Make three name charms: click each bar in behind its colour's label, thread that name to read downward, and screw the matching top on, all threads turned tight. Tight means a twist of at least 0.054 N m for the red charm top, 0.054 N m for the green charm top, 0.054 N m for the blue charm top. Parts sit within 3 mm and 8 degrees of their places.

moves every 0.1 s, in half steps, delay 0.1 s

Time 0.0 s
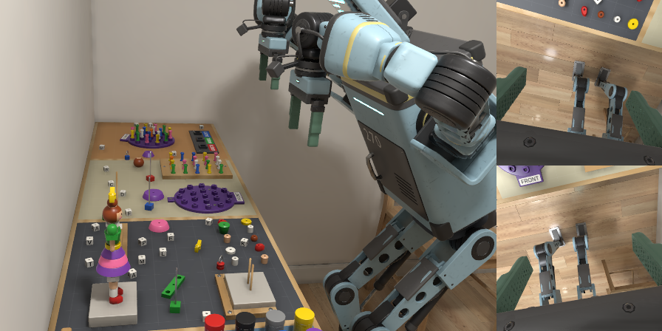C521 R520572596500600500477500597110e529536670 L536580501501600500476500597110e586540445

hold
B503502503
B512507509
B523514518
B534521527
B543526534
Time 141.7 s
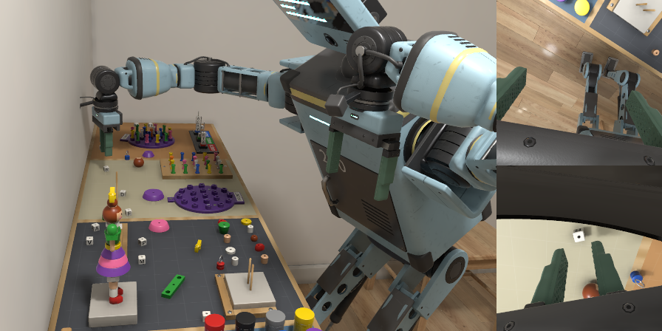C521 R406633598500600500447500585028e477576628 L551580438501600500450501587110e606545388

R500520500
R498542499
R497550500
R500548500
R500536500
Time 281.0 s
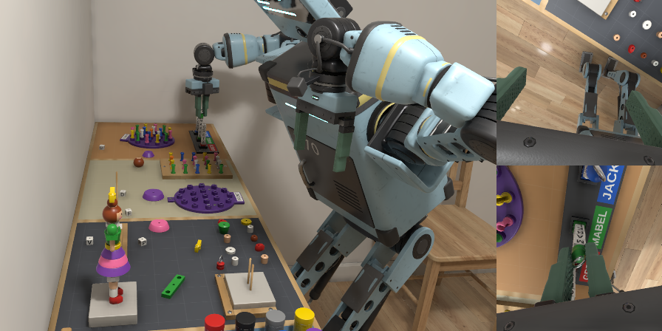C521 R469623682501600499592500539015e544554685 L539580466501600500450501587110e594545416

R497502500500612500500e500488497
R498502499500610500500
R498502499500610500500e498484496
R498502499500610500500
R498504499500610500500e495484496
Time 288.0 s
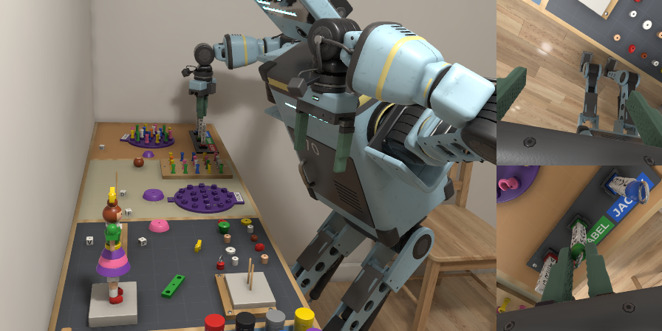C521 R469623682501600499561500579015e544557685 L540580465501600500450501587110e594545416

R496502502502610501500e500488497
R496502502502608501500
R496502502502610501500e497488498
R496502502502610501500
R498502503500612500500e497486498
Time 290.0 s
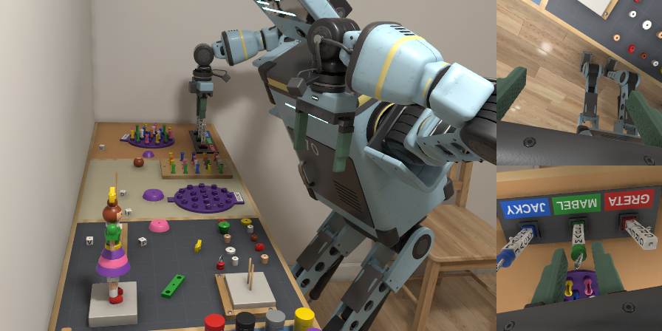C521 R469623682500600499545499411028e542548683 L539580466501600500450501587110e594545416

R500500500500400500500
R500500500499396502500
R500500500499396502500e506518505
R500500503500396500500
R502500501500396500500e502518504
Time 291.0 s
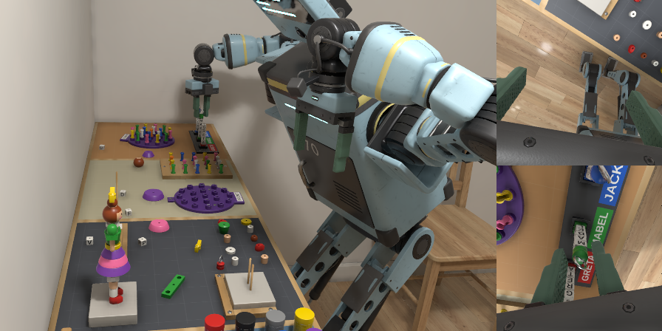C521 R469623682500600499567501575028e545557685 L539580466501600500450501587110e594545416

R500500500500398500500e503512502
R500500500500396500500
R500500500500396500500e503514502
R500500500500396500500
R500500500500396500500
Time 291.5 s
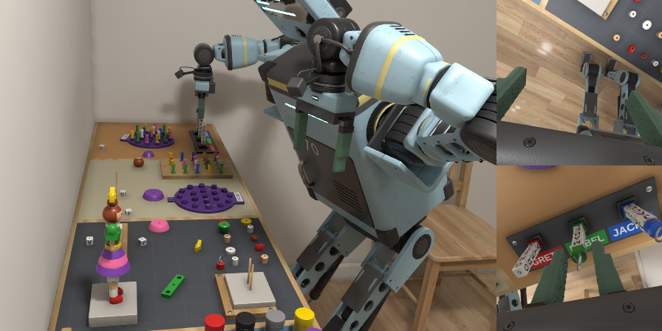C521 R469623682501600499476501597028e545560686 L539580466501600500450501587110e594545416

R500500500500396500500e502512501
R500500500499396502500
R500500500499396502500e502512501
R499498502500396500500
R500500500500396500500e499510502
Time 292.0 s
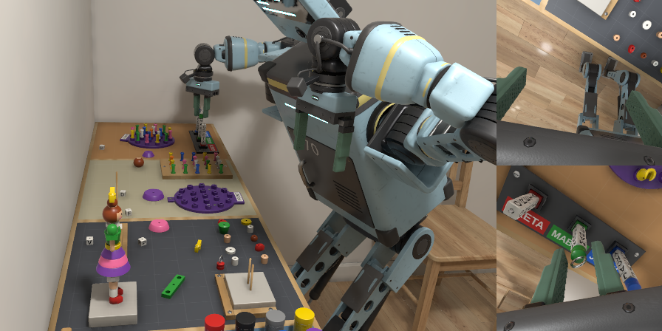C521 R469623682500600499410501543028e545562686 L539580466501600500450501587110e594545416

R500500500500396500500
R500500500502396501500e502510501
R500500500502398501500
R500500500500404500500e504510501
R500500500500438500500
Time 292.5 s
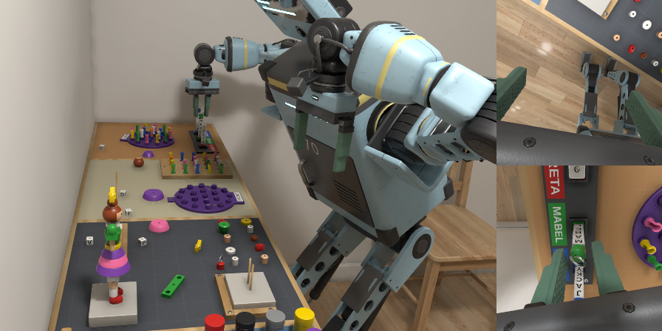C521 R469623682500600499413500451028e545564686 L539580466501600500450501587110e594545416

R500500500
hold
R500500500500500500481
hold
hold
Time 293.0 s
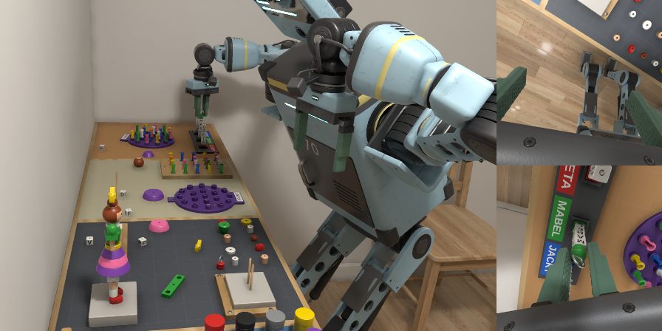C521 R469623682500600499424500435015e545565686 L539580466501600500450501587110e594545416

hold
R500500500500508500500
R500500500500542500494
R500500500500580500500e496494499
R500500500500598500500
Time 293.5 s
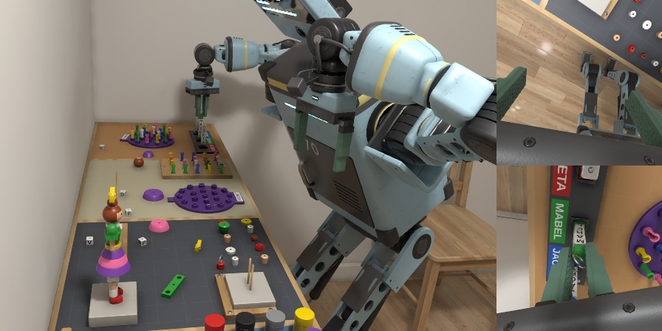C521 R469623682500600499412500453015e545565686 L539580466501600500450501587110e594545416

R500500500500602500500e496494499
R498500499500600500500
R498500499500600500500e500494500
R498500499500602500500
R498502499500600500500
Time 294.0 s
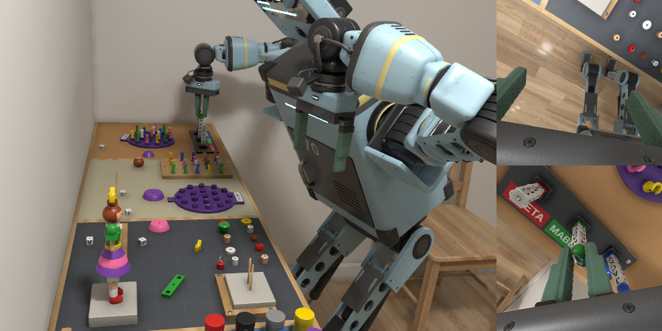C521 R469623682500600500415500553015e545562686 L539580466501600500450501587110e594545416

R498502499500600500500e496494499
R497502500500600500500
R497502500499602502500
R497502500499602502500e498492499
R497502500500600500500
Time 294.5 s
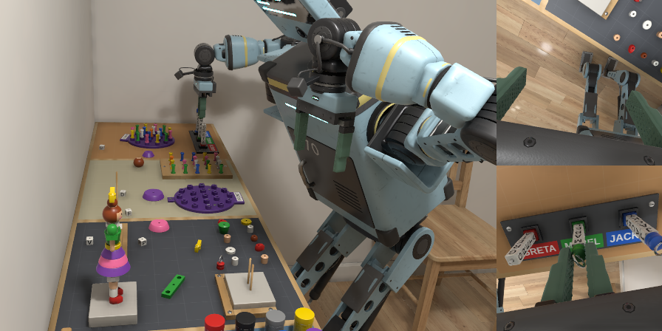C521 R469623682500600499493501600015e545559685 L539580465501600500450501587110e594545416

R497502500500600500500e500496500
R497502500500602500500
R497502500500602500500
R497502500500602500500e497486498
R497502500500600500500
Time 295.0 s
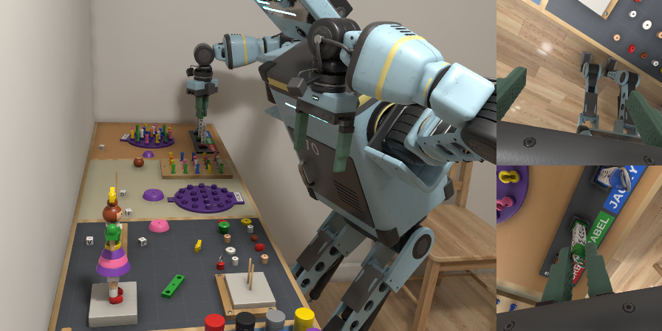C521 R469623682501600499571500571015e544557685 L539580466501600500450501587110e594545416

R499502502500600500500e501492498
R499502502502602501500
R499502502500604500500
R498502499500596500500e497488498
R498502499500560500500
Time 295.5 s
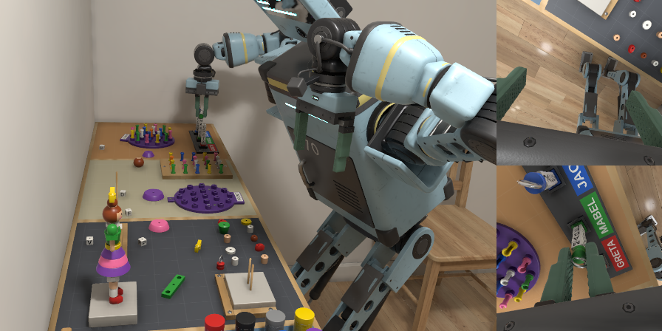C521 R469623682501600499597499477016e544553684 L539580466501600500450501587110e594545416

hold
R499502502500506500500
hold
hold
R500502500500500500512
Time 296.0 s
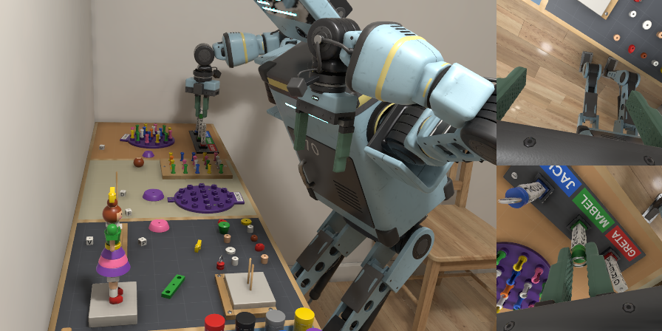C521 R469623682500600499595499467016e544552684 L539580466501600500450501587110e594545416

hold
hold
hold
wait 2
R498466496
R494438485500496500500
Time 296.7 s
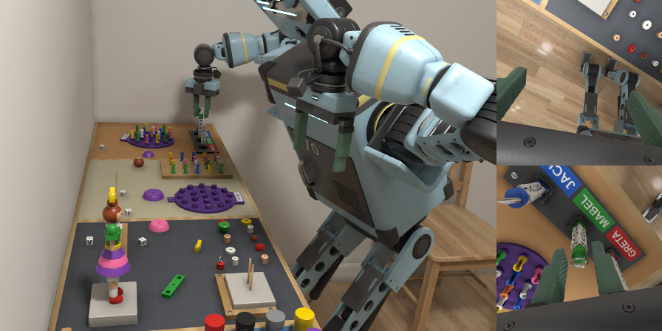C521 R469623682501600499595499467028e544552684 L539580466501600500450501587110e594545416

R484446452500484500500
R474474416500474500500e466500504
R469490397500470500500e451506508
R470496395500470500500e444508507
R474498396500472500500e438510505
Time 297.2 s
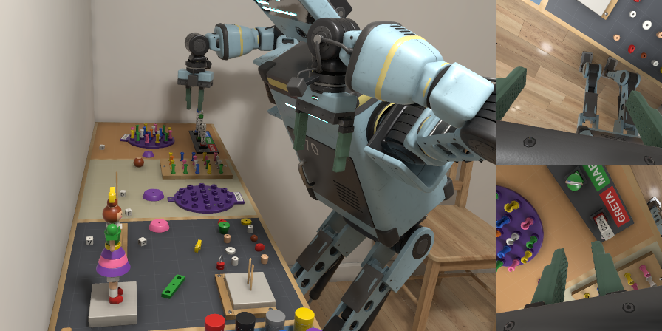C521 R462613661500600500599500489028e535551685 L539580466501600500450501587110e594545416

R477500393500470500500e429514503
R480500393498470499500e422518500
R481500394498470499500e418520497
R484502394500470500500e408532492
R487502393499472502500
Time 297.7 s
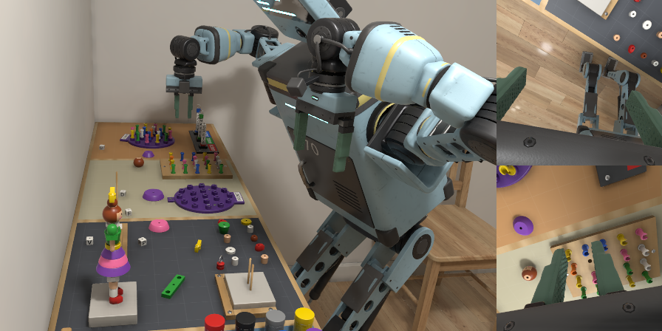C521 R457612635501600500599499515028e518554685 L539580466501600500450501587110e594545416

R490504393497472500500
R492504393500470500500
R495504392500470500500
R498504392500470500500
R501506392500470500500
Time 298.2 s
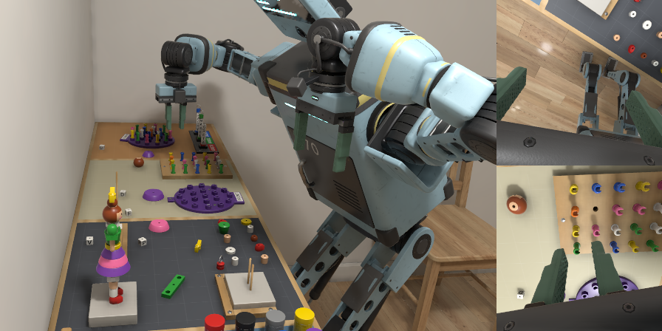C521 R454613603501600501590499544028e483572672 L539580466501600500450501587110e594545416

R504506391498470499500
R508506392498470499500e413554404
R511506392500470500500e422534399
R514506391499470502500e433510400
R515508393499470502500e444490403
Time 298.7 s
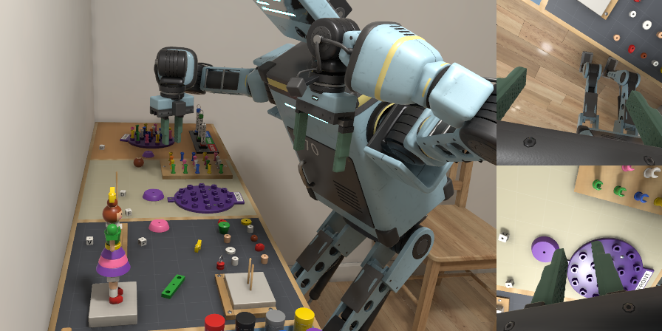C521 R456615576501600501576499565028e463584651 L539580466501600500450501587110e594545416

R521508395500470500500e451474404
R523508396500470500500e459476400
R524508397498470499500e468488394
R527510397498472499500e476484398
R531510398497472500500e484486394
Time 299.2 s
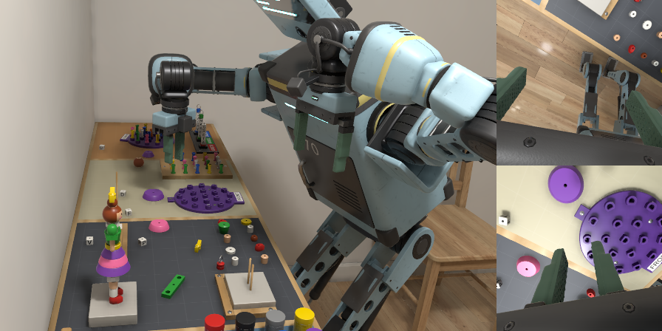C521 R462618544501600501552498585028e449578618 L539580466501600500450501587110e594545416

R534510397499470502500e491496394
R536512399500470500500e500504393
R537510400498470499500e507504397
R542514401498470499500e514506397
R544512405497472500500e521506402
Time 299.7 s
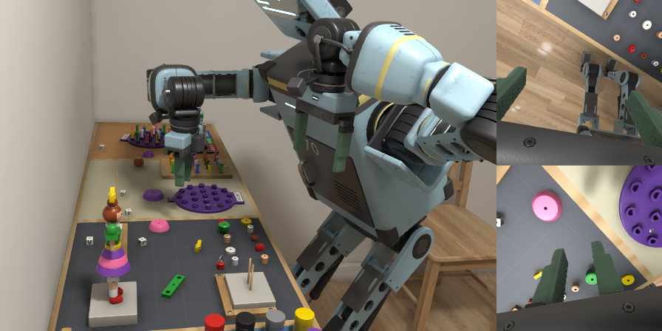C521 R472621517501600501526499596028e449578588 L539580466501600500450501587110e594545416

R547514404499472502500e528504402
R549516404500470500500e535502403
R551518405497470500500e541502405
R551520408497470500500
R550522412500470500500
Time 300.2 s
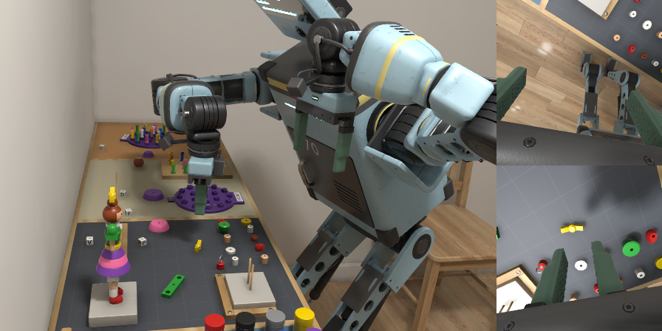C521 R484625493500600501502499600028e457579567 L539580466501600500450501587110e594545416

R551526418500472500500
R544528433497478500500
R532526452497484500500
R515516474498490499500
hold
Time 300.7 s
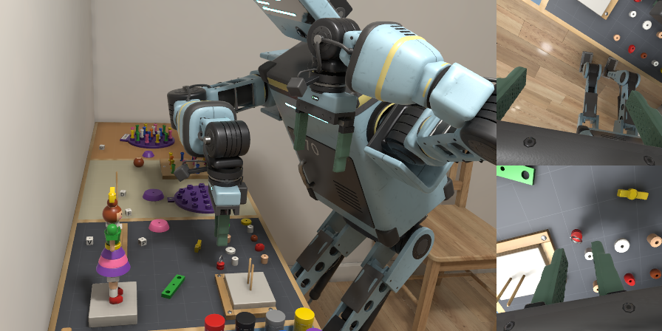C521 R495632475500600501480499598028e470582548 L539580466501600500450501587110e594545416

hold
hold
R502516501499486502500
R502534501499472502500
R502548501500474500500e502516501
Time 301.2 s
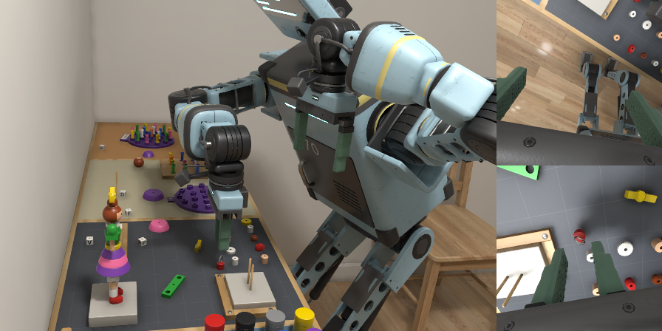C521 R495635475499600500470500595028e471584547 L539580466501600500450501587110e594545416

R500552500500484500500
R500548500500492500500
R500536500
R500520500
hold
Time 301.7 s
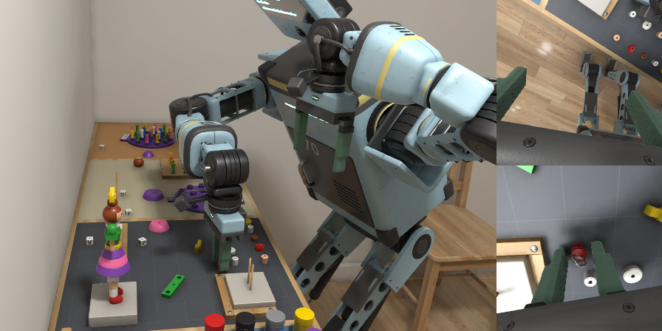C521 R495646475499600500462499593028e471588548 L539580466501600500450501587110e594545416

hold
R500498500500500500482
hold
hold
hold
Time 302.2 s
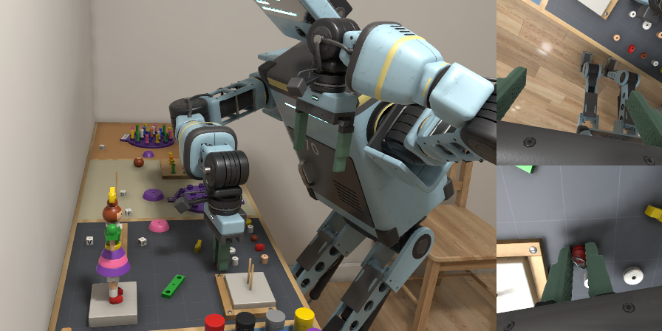C521 R495646475499600500462499593015e471588548 L539580466501600500450501587110e594545416

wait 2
R495468506500498500500
R486436515500492500500
R465432539500486500500
R449446562500482500500e447468558
R440458577501480498500
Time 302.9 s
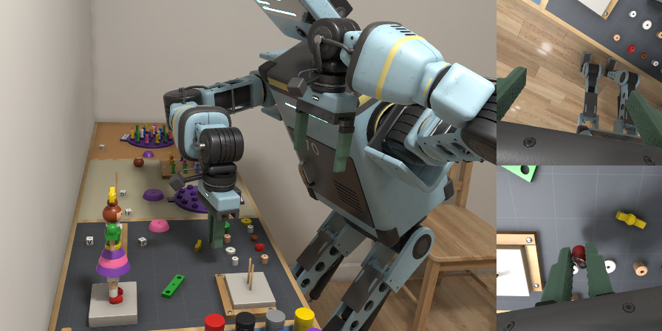C521 R488633483499600500454500589015e464582556 L539580466501600500450500587110e594545416

R437466580501480498500
R439474585500480500500
R440478587502480501500
R443480590502480501500e466486590
R446482592503480500500e471484596
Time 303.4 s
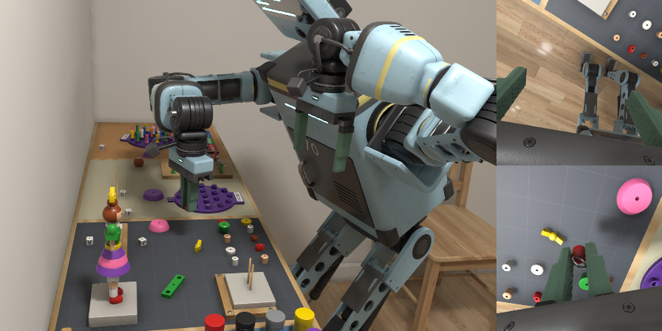C521 R472625506499600500438500578015e451579580 L539580466501600500450500587110e594545416

R450484593501478498500e477490598
R452486594500478500500e484494599
R455486597500480500500e491494599
R457486598502480501500e497492604
R463490600502480501500
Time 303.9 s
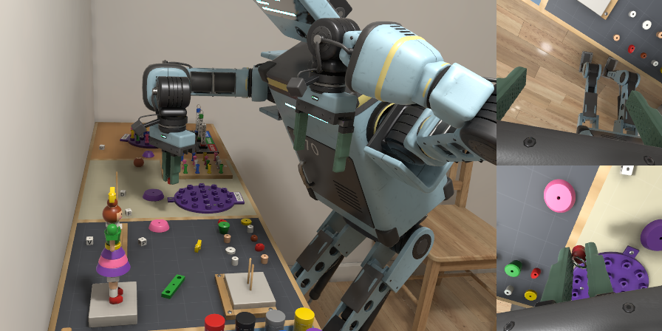C521 R460621533500600500423500564015e447576608 L539580466501600500450500587110e594545416

R467490601501480498500
R471490602501480498500
R475490604500480500500
R479492605500480500500
R483494606502480501500e544488603
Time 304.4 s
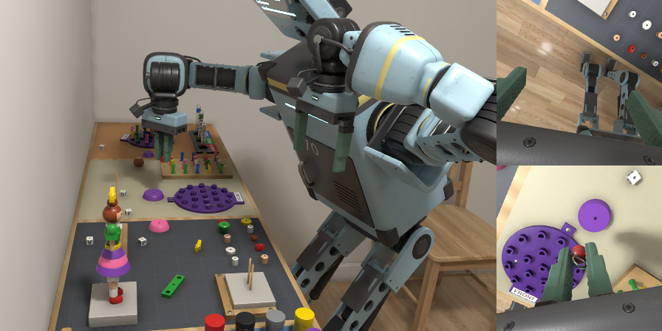C521 R453619561500600499413501548015e454576637 L539580466501600500450500587110e594545416

R488494607502480501500
R493492606501478498500
R498494607501478498500
R500496607502480501500
R506496606502480501500
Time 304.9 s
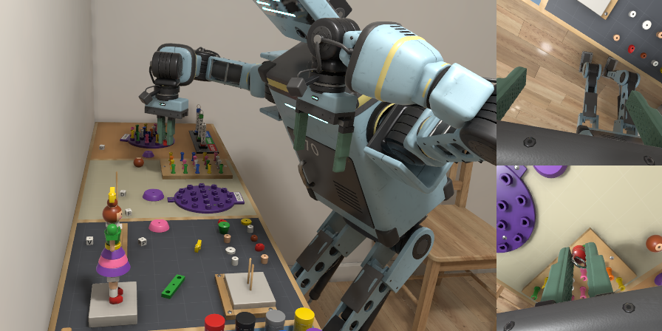C521 R451617590500600500405500530015e472573664 L539580466501600500450500587110e594545416

R509496606500480500500
R513496607501480498500
R519498606501478498500
R523498604500478500500
R526498604500480500500e609492542
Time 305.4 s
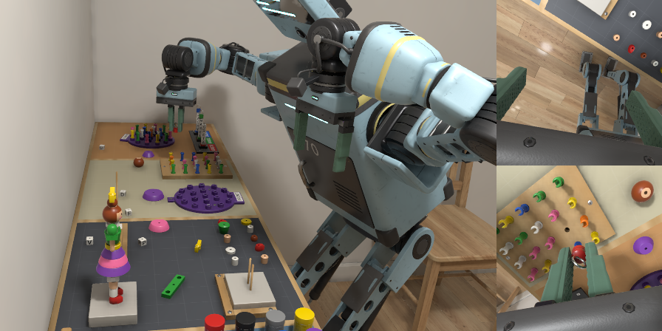C521 R456617619501600499401501511015e500569682 L539580466501600500450501587110e594545416

R530498605502480501500e611500533
R531500603502478501500e610502525
R535500601500478500500e607502515
R539500599501480498500e605498508
R541502598501480498500e600500502
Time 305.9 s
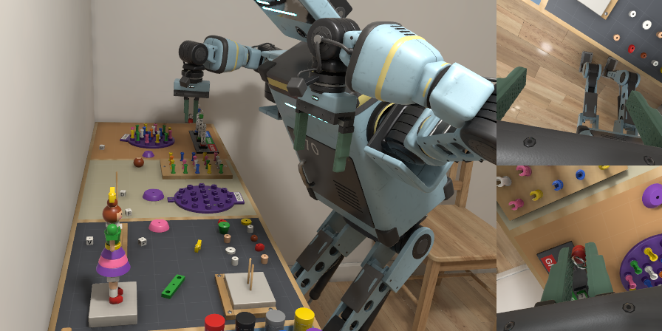C521 R466617647500600499400500492015e530569688 L539580466501600500450501587110e594545416

R540506589500480500500e588504495
R532512570500484500500e568510494
R522516547502490501500
R510512523
R504504505501498498500
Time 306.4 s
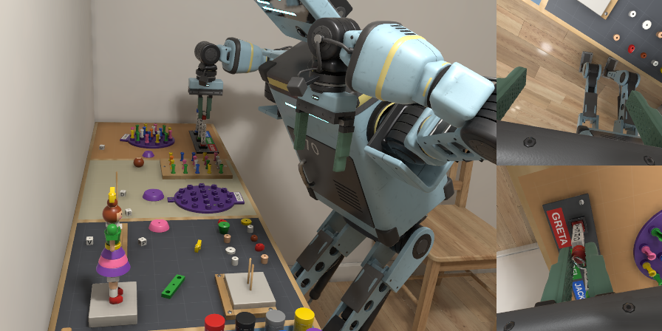C521 R473620663500600499402500480015e546571686 L539580466501600500450501587110e594545416

hold
hold
R499506502
R499512502
R500514500
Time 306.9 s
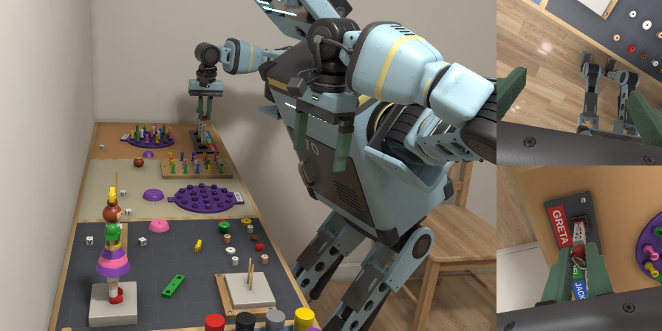C521 R473621663501600499402501480015e546571686 L539580466501600500450501587110e594545416

R498512499
R500510500
R500508500
hold
hold
R500504500500544500500e503500500
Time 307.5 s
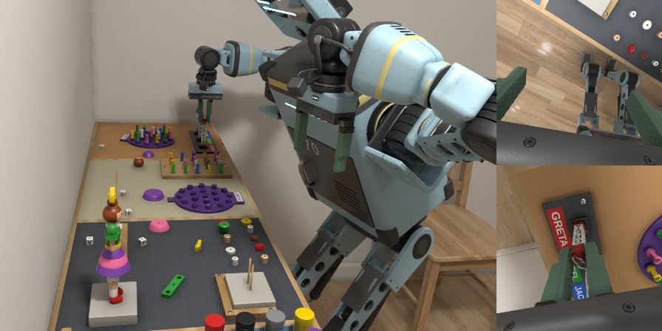C521 R473623663501600499402501480015e546571686 L539580466501600500450501587110e594545416

R500504500502586501500e503500500
R500504500500602500500
R499504502500604500500e500496500
R499504502500606500500
R500504500500606500500e500500500
